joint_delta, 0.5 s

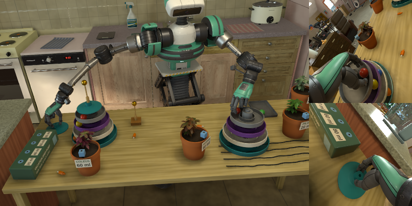R joints 132 116 -134 62 -126 44 -132, 194 -841 35, 0 -1 -100, 19 -98 1, 27, tips 15 23 125, 24 63 126, 7 66 126, -10 40 66, -22 39 59. L joints 61 25 -40 79 65 -77 -24, 597 86 175, 1 -1 -100, -54 84 -1, 46, tips 16 -16 124, 24 -76 125, 7 -77 126, -10 -41 63, -21 -39 57. Torso joints 267. Base. Camera 1609 -597 918, -83 21 -51, 27 96 -5

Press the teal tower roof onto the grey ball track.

R501500497498501497499483t502518496i499490497m500494497r500500495l501501497 L500500500500500500500501t500500500i500501500m500500500r500501503l500500502 B500500500
